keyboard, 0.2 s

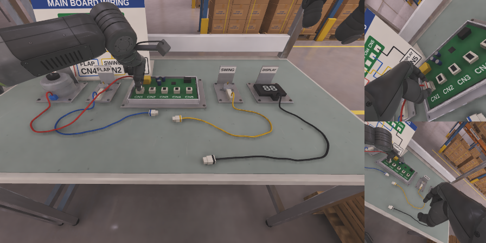R 128 24 150, 0 100 0, 0 0 100, 17, tips 15 24 125, 15 69 126, 6 44 75, -10 40 66, -21 39 60. L -151 274 445, -14 99 2, -1 2 -100, 7, tips 15 -32 124, 15 -62 125, 7 -45 63, -10 -42 56, -22 -42 51. Base. Head 0 25. Camera 325, 0 72 69, 100 0 0

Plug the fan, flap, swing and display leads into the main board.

R> x1 L> r2 x7 thumb -3 16 9 index -3 -15 11
